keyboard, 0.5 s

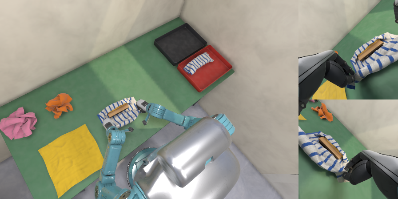R 79 1040 372, 0 100 0, -62 0 79, 0, tips 16 41 122, 21 55 124, 4 55 124. L -102 1020 243, 0 100 0, 62 0 -78, 0, tips 15 -32 123, 21 -44 123, 4 -44 124. Base. Camera 1939, 12 91 39, 99 -13 0

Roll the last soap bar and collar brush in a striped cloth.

R> a25 r18 w41 L> a25 r20 w40
